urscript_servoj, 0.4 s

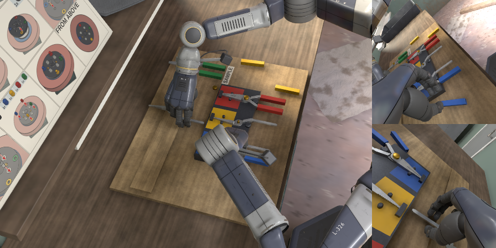R joints 14 82 -91 44 120 -67 -70, 599 -23 32, 0 0 -100, -1 100 0, 19, tips 15 30 125, 23 64 126, 6 64 125, -10 40 66, -21 39 59. L joints 56 82 -84 100 110 -71 -49, 420 133 101, 0 0 -100, -1 100 0, 18, tips 15 -30 125, 23 -63 125, 7 -63 126, -10 -40 66, -21 -39 59. Torso joints 496. Base. Camera 267 815 1094, 24 -59 -77, -95 -32 -5
servoj([0.2498, 1.4269, -1.5905, 0.7637, 2.0928, -1.1703, -1.2270]) # right
rq_move(205) # right
set_thumb([0.015, 0.030, 0.125]) # right
set_index([0.023, 0.064, 0.126]) # right
set_middle([0.006, 0.064, 0.125]) # right
set_ring([-0.010, 0.040, 0.066]) # right
set_little([-0.021, 0.039, 0.059]) # right
servoj([0.9755, 1.4240, -1.4732, 1.7531, 1.9182, -1.2446, -0.8540]) # left
rq_move(208) # left
set_thumb([0.015, -0.030, 0.125]) # left
set_index([0.023, -0.063, 0.125]) # left
set_middle([0.007, -0.063, 0.126]) # left
set_ring([-0.010, -0.040, 0.066]) # left
set_little([-0.021, -0.039, 0.059]) # left
set_torso([0.496])
set_base([0.000, 0.000, 0.0000])

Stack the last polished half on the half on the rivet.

rq_move(255) # right
set_thumb([0.015, 0.039, 0.125]) # right
set_index([0.024, 0.052, 0.126]) # right
set_middle([0.006, 0.055, 0.126]) # right
set_index([0.023, -0.064, 0.125]) # left
set_base([0.000, 0.000, -0.0001])
